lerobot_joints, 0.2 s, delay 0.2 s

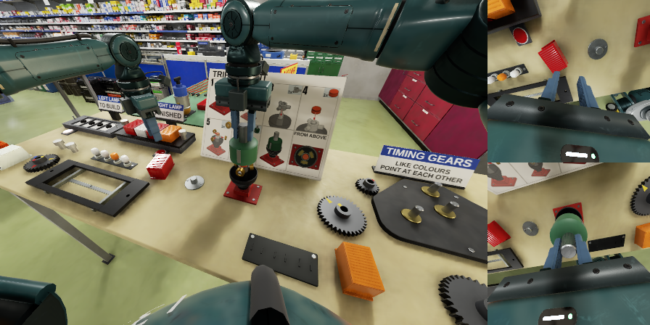R joints 120 1 -102 68 121 -91 76, 471 47 220, 1 0 -100, -20 -98 -1, 25. L joints 120 48 -113 79 109 -93 -12, 520 323 176, 0 -1 -100, -64 -77 1, 35. Torso joints 481. Base. Camera 115 9 422, 77 8 -63, 10 -99 0
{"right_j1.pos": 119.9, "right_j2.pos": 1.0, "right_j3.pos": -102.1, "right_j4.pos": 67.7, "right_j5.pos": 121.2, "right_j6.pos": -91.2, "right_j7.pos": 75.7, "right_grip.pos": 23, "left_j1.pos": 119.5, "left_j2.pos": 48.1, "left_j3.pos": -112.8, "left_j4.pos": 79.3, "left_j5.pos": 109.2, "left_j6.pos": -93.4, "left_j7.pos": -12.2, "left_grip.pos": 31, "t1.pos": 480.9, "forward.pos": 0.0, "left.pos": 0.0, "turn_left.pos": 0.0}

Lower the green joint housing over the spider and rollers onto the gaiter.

{"right_j1.pos": 117.8, "right_j2.pos": 1.8, "right_j3.pos": -102.8, "right_j4.pos": 70.9, "right_j5.pos": 119.4, "right_j6.pos": -88.4, "right_j7.pos": 77.4, "right_grip.pos": 16, "left_j1.pos": 119.6, "left_j2.pos": 48.2, "left_j3.pos": -112.8, "left_j4.pos": 79.5, "left_j5.pos": 109.2, "left_j6.pos": -93.4, "left_j7.pos": -12.1, "left_grip.pos": 31, "t1.pos": 481.1, "forward.pos": -0.1, "left.pos": -0.1, "turn_left.pos": 0.0}
